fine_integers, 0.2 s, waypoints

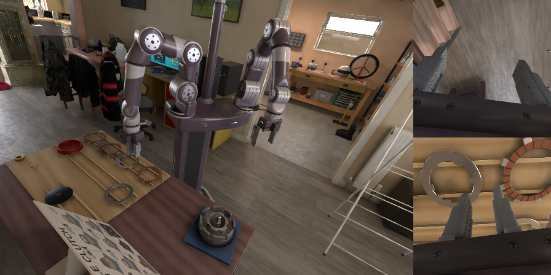R 76 -417 96, 3 1 -100, 80 60 3, 31. L 332 108 239, 0 0 -100, 0 100 0, 94. Base. Camera 841 -518 665, -73 46 -51, 45 88 15
7563,-41687,9599,13965,27884,359,3147,33239,10792,23854,-1,-31397,-17,9400,0,0,0

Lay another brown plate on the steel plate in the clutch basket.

3459,-43852,9125,14211,27771,230,3147,33238,10803,23855,-1,-31415,-45,9400,-3,1,1
